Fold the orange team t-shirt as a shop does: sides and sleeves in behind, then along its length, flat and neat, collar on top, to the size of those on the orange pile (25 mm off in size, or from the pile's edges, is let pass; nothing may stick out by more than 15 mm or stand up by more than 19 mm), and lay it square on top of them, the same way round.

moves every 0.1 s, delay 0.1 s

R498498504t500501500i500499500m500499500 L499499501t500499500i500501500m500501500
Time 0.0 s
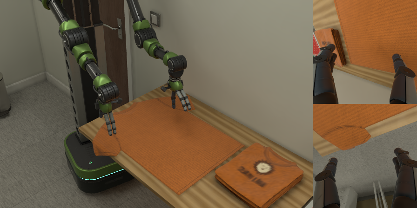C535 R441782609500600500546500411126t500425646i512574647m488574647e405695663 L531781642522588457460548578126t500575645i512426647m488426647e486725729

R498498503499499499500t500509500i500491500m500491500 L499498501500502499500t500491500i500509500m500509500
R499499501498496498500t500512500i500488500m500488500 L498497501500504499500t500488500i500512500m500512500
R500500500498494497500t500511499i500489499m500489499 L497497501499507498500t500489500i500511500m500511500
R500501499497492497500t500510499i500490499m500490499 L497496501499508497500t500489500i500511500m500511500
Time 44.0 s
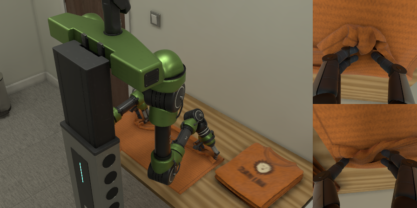C535 R566825604516597520431496573071t500455645i512544647m488543647e506781529 L482825674511599504433504574026t500522646i512479647m488479646e422780605

R501499498498501502500t500505500i500495500m500495500 L496499496t500495500i500505500m500504500
Rt500505500i500495500m500495500 L496499496t500495500i500505500m500504500
R501499497498500502500t500505500i500495500m500495500 L496499496t500495500i500505500m500504500
R501499497498500502500t500505500i500495500m500495500 L496499496t500495500i500505500m500504500
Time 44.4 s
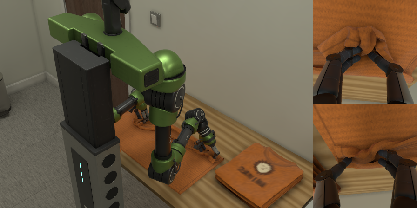C535 R566825604514597519432496573060t500461645i512538647m488538647e507781530 L481825673511599504433504574015t500516646i512484647m488484646e421780604

R501499497498500502500t500505500i500495500m500495500 L496499496t500495500i500505500m500504500
R501499498498500501500t500505500i500495500m500495500 Lt500495500i500505500m500504500
R501500498498500501500t500505500i500495500m500495500 Lt500494500i500505500m500504500
R500500498498500501500t500505500i500495500m500495500 Lt500494500i500506500m500504500
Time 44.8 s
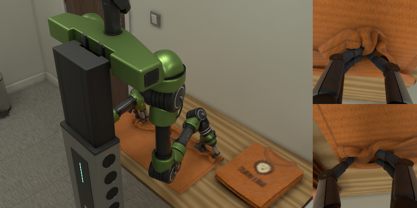C535 R567825603512598517432496573050t500466646i512534647m488533647e507781531 L480825673511599504433504574005t500511646i512489647m488488646e420779603

R500499498498500502500t500505500i500495500m500495500 Lt500494499i500506499m500505500
R500499498498500502500t500505500i500494500m500495500 Lt500494499i500507499m500505500
R501499498498500502500t500505500i500494500m500495500 Li500507499m500505500
R501499497498500501500t500505500i500494500m500495500 Li500505499m500505500
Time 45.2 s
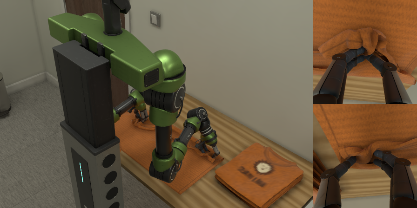C535 R567825602510598514432497573037t500473646i512527647m488526647e508781532 L480825672511599504433504574000t500505646i512492648m488493647e420779603

R501499497498500501500t500505500i500494500m500495500 L499500499t500498499i500502498m500505500
R501500497498500501500t500505500i500494500m500495500 Lt500493497i500508497m500504498
R501500498498500502500t500505500i500494500m500495500 Lt500483491i500516493m500511494
R501500498498500502500t500505500i500494500m500495500 Lt500474484i500524488m500518489
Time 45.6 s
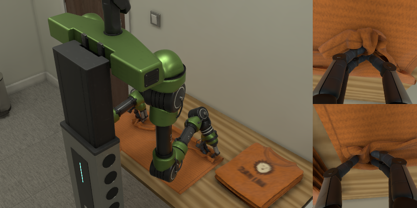C535 R567825602509599512432497573027t500478646i512522647m488521647e508781533 L480825672511599504433504574000t500505646i512492648m488496647e420779603

R501499498498500502500t500505500i500494500m500495500 Lt500472481i500526486m500520488
R500499498498500501500t500505500i500493500m500495500
R500499498498500501500t500505500i500493499m500494500 Lm500518490
R500499498498500501500t500506500i500493499m500494500 Lt500475483m500517490
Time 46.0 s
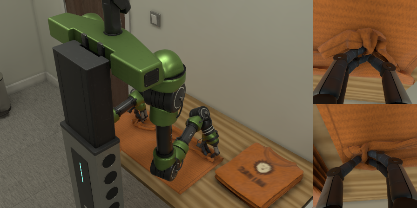C535 R568825601507599510432497573015t500484646i512516647m488516647e509781535 L480825672511599504433504574000t500502645i512494647m488499645e420779603

R501499497498500502500t500506500i500493499m500494500
Rt500506500i500494500m500494500
Rt500506500i500494500m500494500
Rt500506500i500494500m500494500
